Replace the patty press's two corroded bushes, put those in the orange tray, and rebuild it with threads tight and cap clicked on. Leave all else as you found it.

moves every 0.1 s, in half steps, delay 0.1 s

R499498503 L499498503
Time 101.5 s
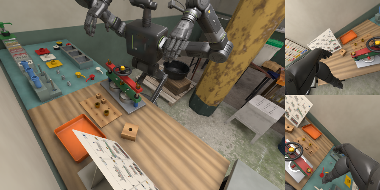C542 R445563438500600500445500417096t515488623i521606624m504606625r487607622l472604602e404537513 L535562392500600500555500583096t515512623i521394624m504394625r487393622l472396602e609562421

E490495
E467483
E441469
E426461
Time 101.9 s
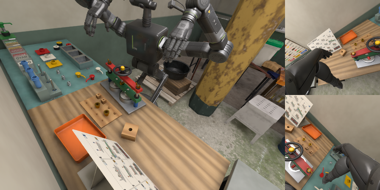C542 R445563438500600500445500417096t515488623i521606624m504606625r487607622l472604602e404537512 L535562392500600500555500583096t515512623i521394624m504394625r487393622l472396602e609562421

E434465
hold
hold
hold
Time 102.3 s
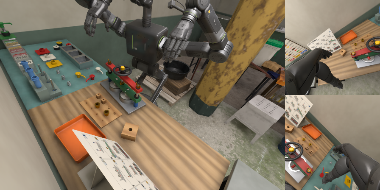C542 R445563438500600500445500417096t515488623i521606624m504606625r487607622l472604602e404537512 L535562392500600500555500583096t515512623i521394624m504394625r487393622l472396602e609562421

hold
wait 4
Li501500500r500505501
Lm501500500r500528499l501515506
Li502500500m502500500r501560478l505546502
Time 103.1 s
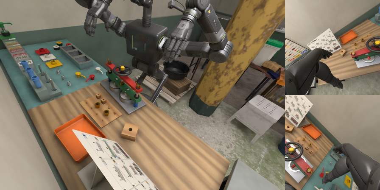C542 R445563438500600500445500417096t515488623i521606624m504606625r487607622l472604602e404537512 L535562392500600500555500583096t515512623i522395624m504394625r487397622l472396603e609562421

Lr502558452l507563477
Lr504532448l506546454
Lr502507468l503516460
Ll501501482
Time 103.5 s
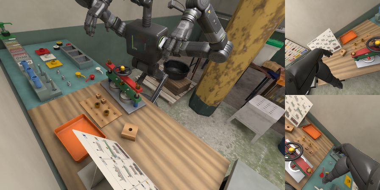C542 R445563438500600500445500417096t515488623i521606624m504606625r487607622l472604602e404537512 L535562392500600500555500583096t515512623i523394624m506394625r490460572l479463572e609562421

Lr500500498l500498495
Lr500500499l500499497
Ri501500500r500495501 Ll500499497
Rm501500500r500472499l501485506
Ri502500500m502500500r501440477l505454502 Ll501501499
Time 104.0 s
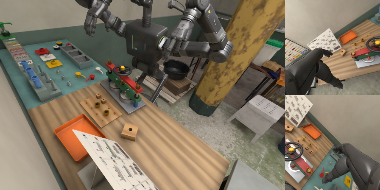C542 R445563438500600500445500417096t515488623i522605624m504606625r487603622l472604603e404537512 L535562392500600500555500583096t515512623i523394624m506394625r490460566l478460561e609562421

Rm502500500r502442452l507437477
Rr505468448l506454454
Rr502494469l504483458
Rr500500490l500500480
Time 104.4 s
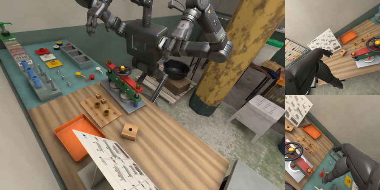C542 R445563438500600500445500417096t515488623i523605624m506606625r490540572l478537572e404537512 L535562392500600500555500583096t515512623i523394624m506394625r490460566l479461560e609562421

Rr500500498l500502495
Rr500500498l501501498 B500501499
B500505497
Rr500500499 B501512493
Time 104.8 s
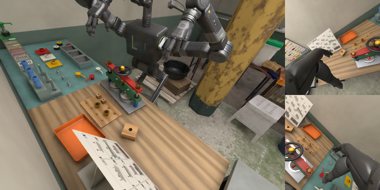C542 R445563438500600500445500417096t515488623i523606624m506606625r490540566l479539561e404537512 L535562392500600500555500583096t515512623i523394624m506394625r490460566l479461560e609562420

B501519489
B502526485
B502533481
B503539477
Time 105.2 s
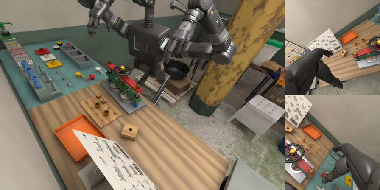C542 R449563436500600500442500419096t515488623i523606624m506606625r490540566l479539560e412537511 L537562386500600500558500581096t515512623i523394624m506394625r490460566l479461560e613562410

B503544474
L502498501 B504549472
B504554469
B504558466
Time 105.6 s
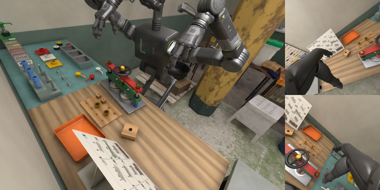C542 R458563429500600500435500424096t515488623i523606624m506606625r490540566l479539560e428537507 L542562373500600500565500576096t515512623i523394624m506394625r490460566l479461560e620562390

B505560465
B505562464
B505564463
B505566461
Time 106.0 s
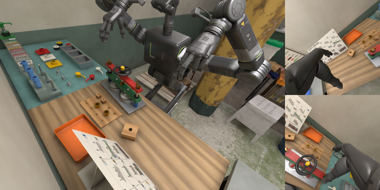C542 R469563419500600500428500431096t515488623i523606624m506606625r490540566l479539560e448537499 L546562354500600500572500569096t515512623i523394624m506394625r490460566l479461560e625562362

B506564462
B506564463
B505562464
B504559465
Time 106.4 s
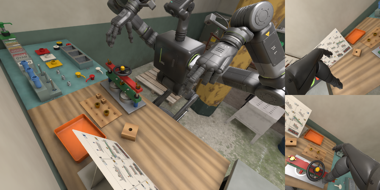C542 R479563407500600500420500440096t515488623i523606624m506606625r490540566l479539560e467537490 L549562334500600500580500560096t515512623i523394624m506394625r490460566l479461560e628562333

B504556467
B504553469
B504548472
B503543475
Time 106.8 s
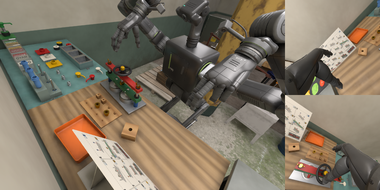C542 R487563396500600500415500448096t515488623i523606624m506606625r490540566l479539560e482537480 L549562317500600500585500552096t515512623i523394624m506394625r490460566l479461560e628562310

B503538478
B502532482
B502524486
B501518489
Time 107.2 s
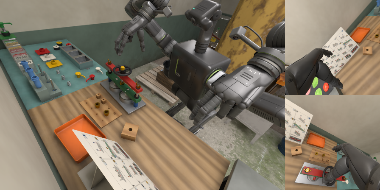C542 R491563388500600500412500453096t515488623i523606624m506606625r490540566l479539560e491537474 L548562305500600500588500547096t515512623i523394624m506394625r490460566l479461560e627562295

B501511493
hold
hold
hold
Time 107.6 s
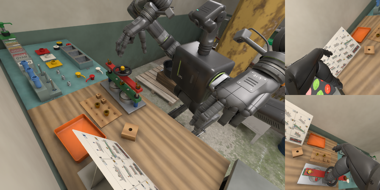C542 R492563387500600500411500454096t515488623i523606624m506606625r490540566l479539560e492537472 L548562302500600500589500546096t515512623i523394624m506394625r490460566l479461560e626562292

hold
hold
hold
hold
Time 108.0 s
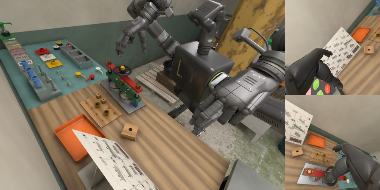C542 R492563387500600500411500454096t515488623i523606624m506606625r490540566l479539560e492536472 L548562303500600500589500546096t515512623i523394624m506394625r490460566l479461560e627562292

hold
R499500506i500498501 L499498506i500502501
R487508517500498500500t500506501i500491501m500494500 L491504520500498500500t500494501i500509501m500506500
R471518532500496500500t500511501i500486501m500488500 L480512538t500489501i500514501m500512500
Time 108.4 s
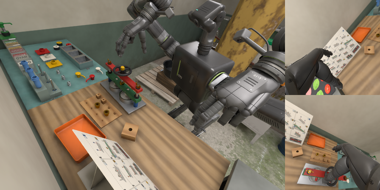C542 R492563387500600500411500454096t515488623i523604625m506606625r490540566l479539560e492537473 L547562303500600500589500546096t515512623i523396625m506394625r490460566l479461560e626562292

R450530551500492500500t500512501i501488500m500488500 L466520562500496500500t500488501i501512500m500512500
R436538566500490500500t500513500i501490500m500488500 L455524580500494500500t500487500i501510500m500512500
R428544575498490500500t500512500i500490500m500488500 L448530592500492500500t500488500i500510500m500512500
R425546576498490500500t500506500i500496500m500489500 L447532596500492500500t500494500i500504500m500511500e445452513
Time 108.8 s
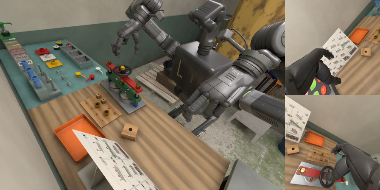C542 R482570397500600501414500450071t515504624i524588626m506590625r490540566l479539560e488547486 L540566315500600500587500549070t515496624i524412626m506410625r490460566l479461560e619557292

R425548576500488500500t500506500i500496500m500495500 L447532596500492500500t500494500i500504500m500505500
R425546576500488500500t500505500m500498500l500500499e506558582 L448532594500492500500t500494500m500502500
R427546577500488502500t501524497i499488499m500490498r500500498l500500498 L448532594500492500500t501476497i499512499m500510498r500499498l500500498
R425546576500488502500t500501500i500499500m500499500r500500501l500499500 L448532594500492502500t500499500i500501500m500501500r499500500l500500499
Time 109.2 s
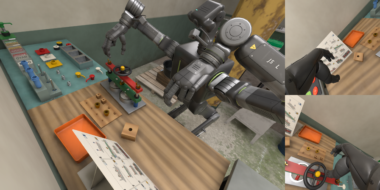C542 R466579411501600500418500443055t515512624i524582626m506582625r490540566l479539560e488559502 L529573333501600500584500554054t515487624i524418626m506418625r490460566l479461560e605546297

R427548577500488500500t500496500m500501500r500500501 L448532592500492502500e413452542
R428546575500490500500l500500501 L448534592500492500500r500500501l500500501e411454550
R436550566500492500500 L448534592502492500500t500504500e407458557
R450552553500492502500 L448532592502494500500e406466563
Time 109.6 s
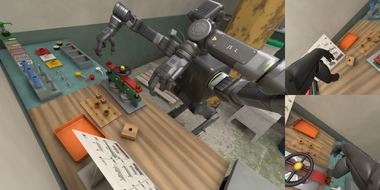C542 R452589426500600500422500437053t515513624i524581626m506581625r490540566l479539560e492569513 L518580351501600500581500558054t515487624i524419626m506419625r490460566l479461559e587537306

R469548532 L449532590500494502500e408470570
R488542514 L449532590500492500500
R500524502 L451532591500492500500
L451532589502492500500
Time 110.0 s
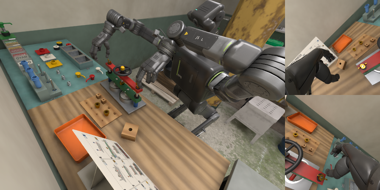C542 R446599432500600500424500435054t515513624i524581626m506581625r490540566l479539560e494574517 L508587369501600500578500562054t515488624i524419626m506418625r490460566l479461560e569533321

R502498499500500500500 L458538576501494502500
L466542562501494502500e443504564
L480544538
L491538518
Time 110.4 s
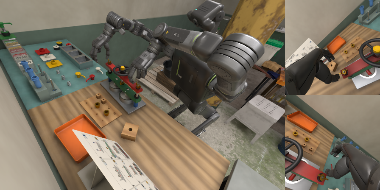C542 R445599432500600500424500435054t515513624i524581626m506581625r490540566l479539560e493574517 L499595384500600500576500566054t515488624i524419626m506418625r490460566l479461560e557533333

L500524502
L502508499
hold
hold
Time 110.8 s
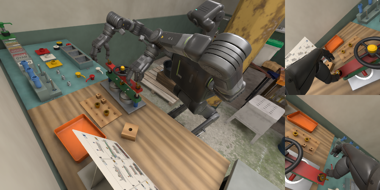C542 R446599432500600500424500435054t515513624i524581626m506581625r490540566l479539560e493574517 L498599385500600500575500566054t515488624i524419626m506418625r490460566l479461560e555535333

hold
L502498499
hold
R505496497 L505496497
R505494497 L505496497
hold
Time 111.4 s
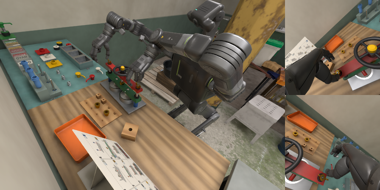C542 R446599432500600500424500435054t515513624i524581626m506581625r490540566l479539560e493574517 L498599385500600500575500566054t515488624i524419626m506418625r490460566l479461560e555534333

hold
hold
R505510497 L500510498
R508522494 L499522498
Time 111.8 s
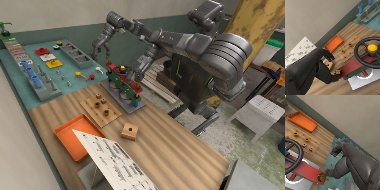C542 R446599432500600500424500435054t515513624i524581626m506581625r490540566l478539560e493574517 L498599385500600500575500566054t515488624i524419626m506418625r490460566l479461560e555535333

R510530494 L496532499
R512528495 L492530500
R519518497 L487520501
R527508500 L482508498
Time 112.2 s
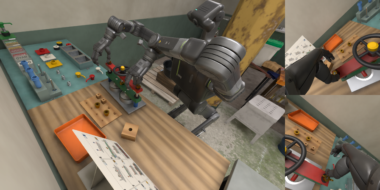C542 R448605431500600500424500435054t515513624i524581626m506581625r490540566l478539560e494576518 L496605385500600500575500566054t515488624i524419626m506418625r490460566l479461560e552538333

R529500507 L477500492
R529498516 L477498484
R525498523t502494501 L482496475
R516498529t501493501 L490496467t501495500
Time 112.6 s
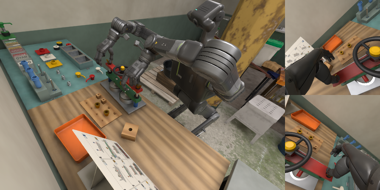C542 R453605433500600500424500435050t516516624i524581626m506581625r490540566l479539560e496576521 L492605382500600500576500565059t515492624i524419626m506418625r490460566l479461560e552539332

R502498532t500493501 L502498466t500493500e516498479
R490498531 L513498466
R482498524t497496500 L524498471t495492500
R474498514t496497499 L532498479t494494500
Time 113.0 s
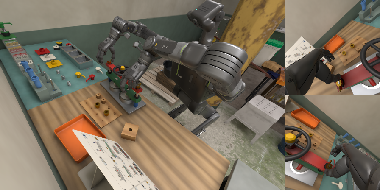C542 R451605439500600500424500435056t518510625i524581626m506581625r490540566l478539560e499578525 L493605377500600500575500566054t519487624i524419626m506418625r490460566l479461560e555539328

R470496503t496499499 L537498491498502500500t493496500
R471496493t496501499 L536498503
R476496482t496503500 L531498516t495503500
R482496475t496505500e481486479 L522498526t496505500
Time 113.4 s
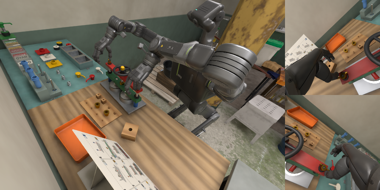C542 R445605438500600500424500435061t515506624i524581626m506581625r490540566l478539560e497578522 L499605377500600500576500565047t514481624i524419626m506418625r490460566l479461560e557538327

R493496469t497507500 L513498532t498507500
R504496466t499508500 L502498532t500508500
R516498469t501509500 L491498529t502508500
R525496473t504509500 L482498522t503507500
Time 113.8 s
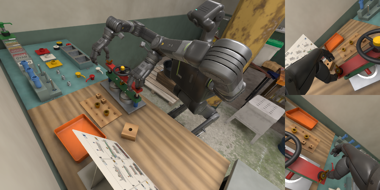C542 R445605433500600500424500435056t509510624i524581626m506581625r490540566l479539560e494575519 L500605383500600499576500565053t510486624i524419626m506418625r490460566l479461560e554537331

R533498483t506507500 L474498514t505505500
R537498491t507504500 L470498503t506503501
R536498505t507501500 L471498491t507500501e492504506
R533498516t507497501 L476496482t506497501e499504496
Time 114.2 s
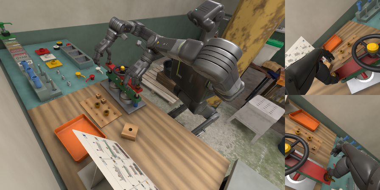C542 R450605431500600500425500434047t513520623i524581626m506581625r490540566l479539560e495575519 L494605384501600500576500565061t513495624i524419626m506418625r490460566l479461560e552538333

R524498527t505495501 L484496473t505494500e505502489
R515500531t503493501 L492498467t503492500
R500498531t501492501 L504498466t502491500
R489498528t498491500 L515498467t499491500
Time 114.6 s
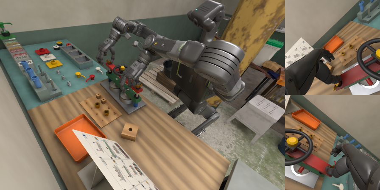C542 R453605437500600500424500435050t520516624i524581626m506581625r490540566l478539560e499577524 L492605379500600500576500565059t521492624i524419626m506418625r490460566l479461560e553539330

R478496521t496492500 L527498474t496492500
R474496512t495494500 L533498482t494494500
R471496501t494497500 L536500495t493496500
R471498491t494500500 L535500507t492500499
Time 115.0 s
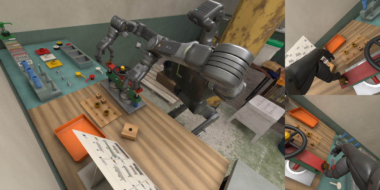C542 R448605440500600500424500435060t519507625i524581626m506581625r490540566l478539560e499577524 L496605376500600500576500566048t519482624i524418626m506418625r490460566l479461560e557538326

R476498482t494503500 L531498518t493503499
R483498475t495506500 L522498526t495506500
R496496468t497507500 L513498532t497507500
R506496467t499509500 L502500533t499508501
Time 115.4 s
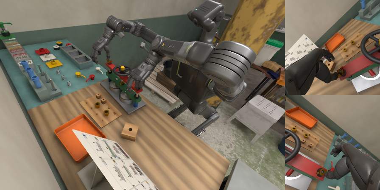C542 R444605435500600500424500435061t511506624i524581626m506581625r490540566l478539560e495576520 L500605380500600499576500565049t511482624i524419626m506418625r490460566l479461560e556537329

R518496469t501509500 L489498528t502508501
R527496476t504509500 L478498521t503507501
R535498484t506506500 L473498510t505505500e486500521
R537498493t507504500 L471498501t506503500
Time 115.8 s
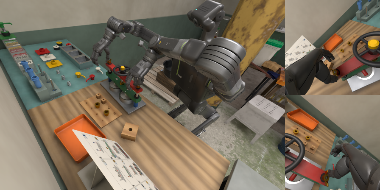C542 R447605431500600500424500434051t509515624i524581626m506581625r490540566l479539560e494576518 L497605385501600499576500565058t510491624i524418626m506418625r490460566l479461560e552537333

R535498507t508501500 L474496489t507500500
R533498516t509498501 L476496480t507497500
R522498526t507494501 L485496469t506494500
R513498532t504493501 L494498466t504492500
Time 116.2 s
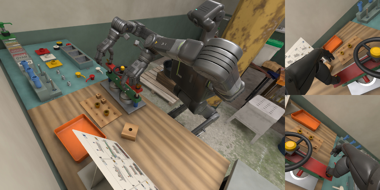C542 R453605434500600500424500434047t518519624i524581626m506581625r490540566l479539560e497577522 L492605382500600500576500565062t517495624i524418626m506418625r490460566l479461560e552538332

R498498533t501492500 L506498467t501491500
R489498528t498492500 L518498469t498490500
R479498519t496493500 L529498476t495492500
R472496512t494494500 L535498484t494494500
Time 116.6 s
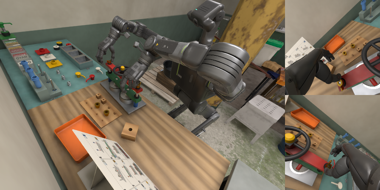C542 R450605439500600500424500435055t521512624i524581626m506581625r490540566l478539560e499578525 L494605376500600500576500565052t521486624i524418626m506418625r490460566l479461560e555539328

R471496501t493497500 L536500497t493497500
R472496489t492500500e485490486 L535500509t493501500
R479498478t493503500e483486479 L530500522t494504500
R484496471t495505500 L522498528t495506500
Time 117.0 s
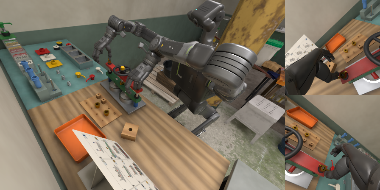C542 R445605438500600500424500435061t514505624i524581626m506581625r490540566l478539560e497577522 L499605377500600500576500565047t514480624i524418626m506418625r490460566l479461560e557538327

R498496468t497507500 L511498532t497508501
R508498467t500508500 L499498531t500509501e486492532
R520498470t502509500 L485498527t502508501
R529498476t505508500 L476498521t504506500
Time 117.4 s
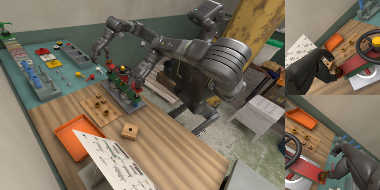C542 R445605432500600500424500435056t507510624i524581626m506581625r490540566l479539560e494575518 L499605383500600499576500565054t510488625i524419626m506418625r490460566l479461560e554536332

R536496486t508506501 L473498510t505504500
R538496497t509503501 L472498497t506501500
R535498509t510500501 L474498487t506498500
R531498518t509497501 L477498478t506496500
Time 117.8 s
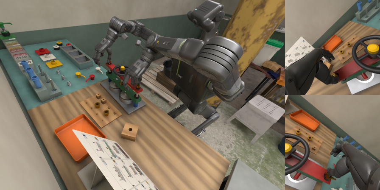C542 R451605431500600500425500434047t514520624i524581626m506581625r490540566l479539560e495575520 L494605384501600500576500565061t513494624i524418626m506418625r490460566l479461560e552538334

R520498528t506494500 L487496470t505494500
R510498533t503493500 L496496466t503492500
R496498532t500492500 L509498465t501491500
R487498528t497493500 L520498470t498491500
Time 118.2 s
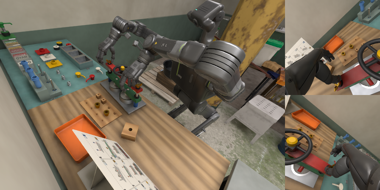C542 R452605437500600500424500435051t522515624i524581626m506581625r490540566l479539560e499577524 L492605379500600500576500565058t521491624i524418626m506418625r490460566l479461560e554539330

R477498517t495494500 L531498477t495492500
R471498509t494496500 L534498486t494494500
R470496497t493498500 L536500497t493497500e516488496
R472496487t493501500 L535500509t492501500
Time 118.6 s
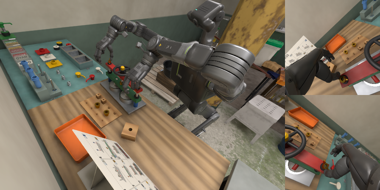C542 R447605439500600500424500435059t518507624i524581626m506581625r490540566l479539560e498578524 L497604376500600500576500565047t518481624i524418626m506418625r490460566l479461560e557538327

R481496477t494503500 L530500522t494504500
R489498470t495505500e481486479 L519498530t495506500
R500498467t498507500 L506498532t498508500
R510496467t500508500 L495498530t500509500
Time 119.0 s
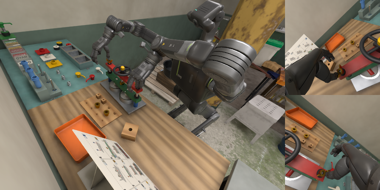C542 R444605435500600500424500435060t510506624i524581626m506581625r490540566l479539560e495576520 L500604381500600499576500565049t510483624i524418626m506418625r490460566l479461560e556536330

R521496472t503509500 L485498525t502508500
R528496478t505508500 L477498519t504506500
R536496486t509506501 L473498508t505504500
R537496499t509503501 L472498497t506501500
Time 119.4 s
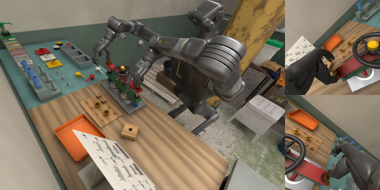C542 R448604431500600500424500434050t509516624i524581626m506581625r490540566l478539560e494575518 L496605385501600499576500565059t510492624i524418626m506418625r490460566l479461560e553537334

R533498506t509500501 L476498490t507499501
R525500508t508496500 L484496488t506496501
R513498507t503495500 L492496492t505494501
Rt498496500 Lt502493500
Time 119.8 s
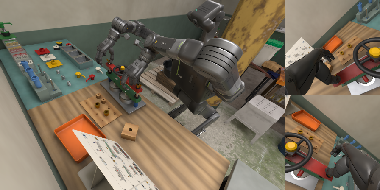C542 R452605432500600500424500435051t519515624i524581626m506581625r490540566l479539560e496576521 L492604383500600500576500565058t517491625i524418626m506418625r490460566l479461560e552538333

L502500499t499497500
Rt497498500 Lt498498500
hold
hold
